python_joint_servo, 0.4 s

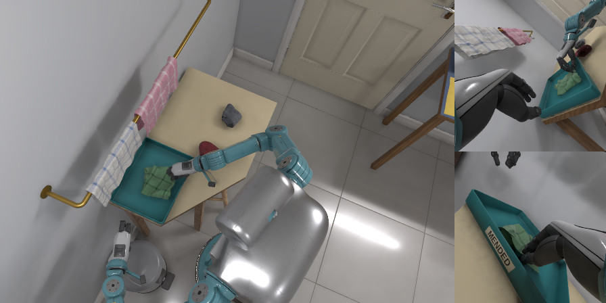R joints 38 42 -57 123 17 -46 35, 470 -65 833, 29 24 -93, 72 59 37, 0, tips 14 37 126, 21 50 126, 4 49 126. L joints 55 85 -70 126 -24 8 88, 451 220 935, 40 -41 -82, -46 68 -57, 22, tips 15 -28 124, 21 -65 125, 4 -65 125. Torso joints 258. Base. Camera 122 270 2213, 16 -38 -91, -82 -57 10
right.servo_j([0.663, 0.737, -0.998, 2.144, 0.302, -0.806, 0.604])
right.gripper.move(0.000)
right.move_thumb(0.014, 0.037, 0.126)
right.move_index(0.021, 0.050, 0.126)
right.move_middle(0.004, 0.049, 0.126)
left.servo_j([0.964, 1.489, -1.218, 2.198, -0.414, 0.139, 1.544])
left.gripper.move(0.022)
left.move_thumb(0.015, -0.028, 0.124)
left.move_index(0.021, -0.065, 0.125)
left.move_middle(0.004, -0.065, 0.125)
torso.move(0.258)
base.move(0.000, 0.000, 0.000)

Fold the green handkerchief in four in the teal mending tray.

right.servo_j([0.660, 0.724, -0.994, 2.143, 0.289, -0.832, 0.615])
right.move_thumb(0.016, 0.050, 0.121)
right.move_index(0.021, 0.042, 0.123)
right.move_middle(0.005, 0.046, 0.124)
left.move_index(0.021, -0.066, 0.125)
left.move_middle(0.004, -0.066, 0.125)
